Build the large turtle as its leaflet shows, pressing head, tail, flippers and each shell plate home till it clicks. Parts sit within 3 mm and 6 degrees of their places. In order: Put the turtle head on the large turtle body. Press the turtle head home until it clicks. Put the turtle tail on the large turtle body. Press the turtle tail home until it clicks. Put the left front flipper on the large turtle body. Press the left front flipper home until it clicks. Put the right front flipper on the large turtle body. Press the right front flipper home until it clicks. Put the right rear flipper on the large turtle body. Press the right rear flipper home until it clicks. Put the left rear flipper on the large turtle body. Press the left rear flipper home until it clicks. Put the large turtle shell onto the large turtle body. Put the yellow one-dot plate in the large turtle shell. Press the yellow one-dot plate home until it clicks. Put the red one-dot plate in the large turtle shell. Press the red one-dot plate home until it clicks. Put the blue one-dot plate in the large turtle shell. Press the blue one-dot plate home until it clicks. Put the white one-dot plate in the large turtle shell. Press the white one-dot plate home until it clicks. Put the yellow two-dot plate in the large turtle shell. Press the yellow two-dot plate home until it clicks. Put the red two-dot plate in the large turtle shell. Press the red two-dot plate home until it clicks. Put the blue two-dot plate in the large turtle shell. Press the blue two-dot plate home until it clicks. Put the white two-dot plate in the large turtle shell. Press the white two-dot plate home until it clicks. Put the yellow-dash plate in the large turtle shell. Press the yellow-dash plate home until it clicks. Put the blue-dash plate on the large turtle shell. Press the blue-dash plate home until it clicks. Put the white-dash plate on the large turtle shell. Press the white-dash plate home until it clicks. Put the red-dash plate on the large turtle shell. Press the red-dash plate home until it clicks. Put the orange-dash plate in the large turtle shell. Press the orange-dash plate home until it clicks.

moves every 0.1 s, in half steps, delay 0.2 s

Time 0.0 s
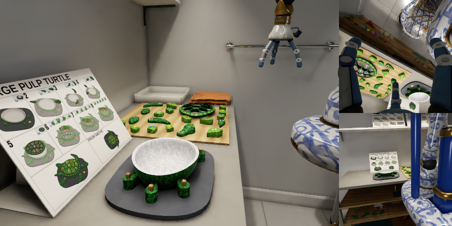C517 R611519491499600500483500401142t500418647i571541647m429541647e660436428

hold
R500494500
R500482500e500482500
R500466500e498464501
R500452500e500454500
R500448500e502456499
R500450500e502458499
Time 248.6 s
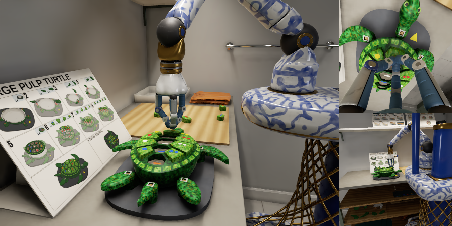C517 R502554406500600500592501461000t500494646i506503646m496504646e545443456

R504482505i468483472m531481471
R508468512500502500500t500515489i478489482m521487482
R519470532500514500500t500494498i500501496m498500496
R531484551500528500500t500482500i517510500m481510500
R542498571500548500500t500483500i519512501m479512501
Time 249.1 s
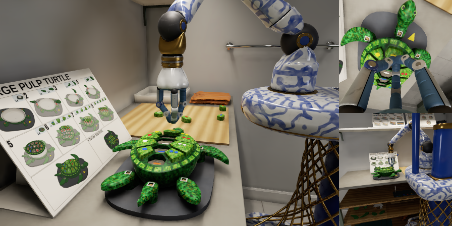C517 R504549409499600500591501458000t500493645i507503646m496503645e549439458

R552510582499566498500t500482502
R552516582499574498500
R549516579502576499500t500495501i503502501m497502501
R545514574502578499500i500501500
R544514570500578500500
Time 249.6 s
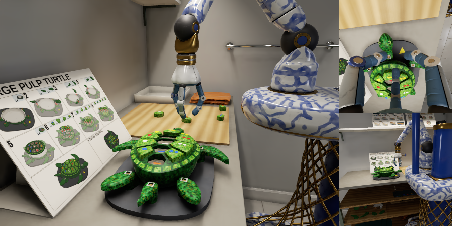C517 R515551429499600500554500416042t500471646i525514647m475515646e560430463

R543514568499578498500
R541514567501576497500
R540514565502576499500
R539514563502576499500
R539514563502578499500
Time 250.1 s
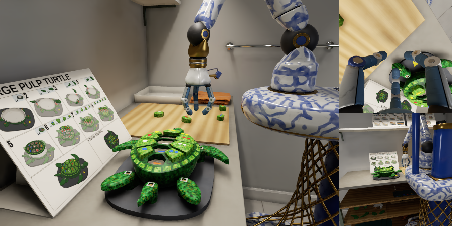C517 R526555447500600500487500401042t500471647i525515647m475515647e568425464

R539514561502576499500
R539514563500578500500
R540512565500578500500
R540512565502576499500
R542514564501576497500
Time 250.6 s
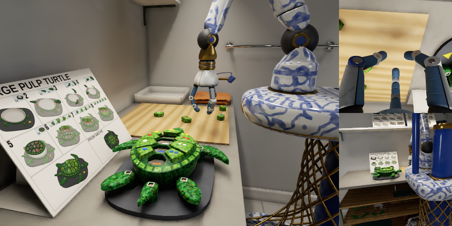C517 R536559463499600500425499434042t500471647i525515647m475515647e572423466

R542516566501578497500
R544516572500578500500
R548516577502578499500
R551516578502576499500
R552520582502572499500
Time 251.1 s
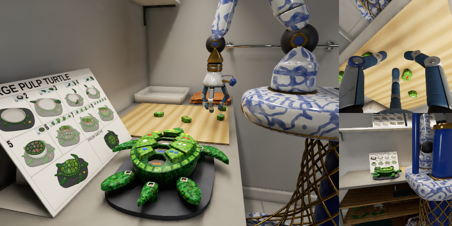C517 R547563482500600500400500497042t500471647i525515647m475515647e573424472

R549524579502562499500
R536528560500540500500
R522530535500520500500
R509520516
hold
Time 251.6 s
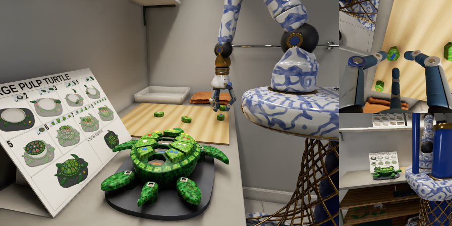C517 R558570499500600499409500542042t500471647i525515647m475515647e574429485

R500500500
hold
R500502500
R500516500
R500528500
